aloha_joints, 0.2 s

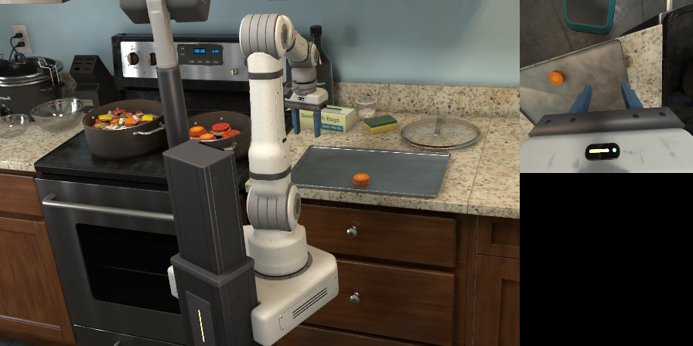R joints -28 2 117 1 61 16, 403 186 146, -1 1 -100, -20 98 1, 55. Torso joints 461. Base. Camera -996 -1084 923, 62 66 -43, 69 -71 -10
[-0.490, 0.029, 2.050, 0.014, 1.065, 0.278, 0.50, 0.461, 0.000, 0.000, 0.000]

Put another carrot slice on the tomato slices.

[-0.353, 0.017, 2.085, 0.004, 1.045, 0.145, 0.50, 0.461, 0.000, 0.000, 0.000]
